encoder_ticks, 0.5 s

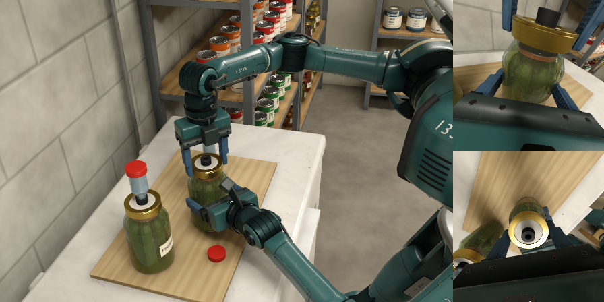R joints 94 25 -83 75 -89 99 113, 541 -125 180, -1 0 -100, -89 -46 1, 73. L joints 36 11 -52 91 -138 28 -7, 540 -125 93, 54 -81 -22, -83 -55 0, 93. Torso joints 393. Base. Camera 465 723 797, 3 -82 -57, -100 0 -5
3117,2330,1101,2903,1041,3179,3339,73,2460,2172,1460,3080,481,2365,1969,93,393,0,0,2048

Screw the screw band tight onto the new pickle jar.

3115,2335,1103,2908,1039,3171,3361,86,2451,2166,1470,3083,459,2371,1979,108,393,0,0,2048
